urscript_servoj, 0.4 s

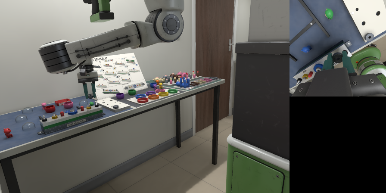R joints -80 78 91 105 -78 -92 -8, 717 185 909, -1 0 -100, -30 -95 0, 27. Torso joints 408. Base. Camera -286 469 1171, 82 -50 -27, -53 -85 -7
servoj([-1.3899, 1.3649, 1.5967, 1.8320, -1.3667, -1.6038, -0.1363])
rq_move(182)
set_torso([0.408])
set_base([0.000, 0.000, 0.0000])

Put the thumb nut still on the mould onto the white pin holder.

servoj([-1.2266, 1.3898, 1.6320, 1.8631, -1.3814, -1.5668, 0.4028])
rq_move(255)
